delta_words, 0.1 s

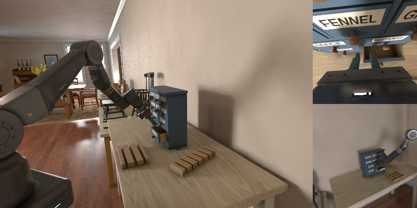R -31 349 1023, 54 82 18, 32 -1 -95, 30. Base. Camera 1252, -1 21 98, 100 4 0

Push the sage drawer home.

R left 20 up 2 near 24 tipaway 0 B500500500
